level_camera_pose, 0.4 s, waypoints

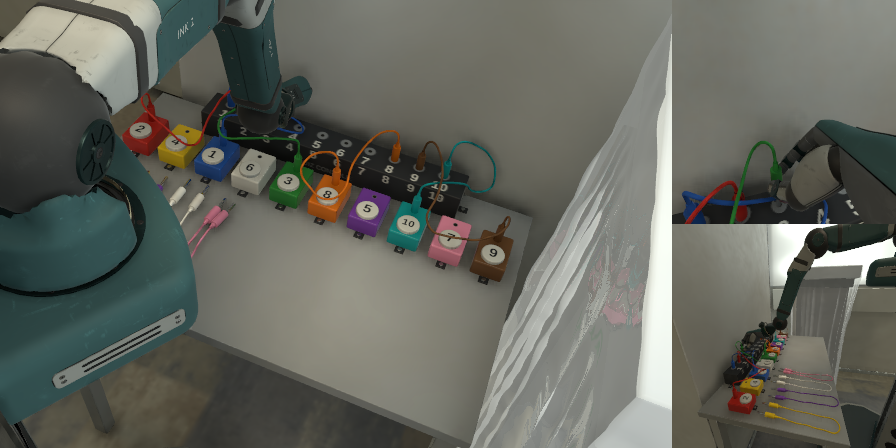R -39 821 1039, -33 73 59, 82 -9 56, 2, tips 14 36 123, 16 60 124, 7 45 62. Base. Camera 1653, 7 75 66, 100 -9 0
R490705510467573559582491556002t500500500i500500500m500500500 B500500500

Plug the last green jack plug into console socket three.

R490706510467573560582491557000t502514495i502488495
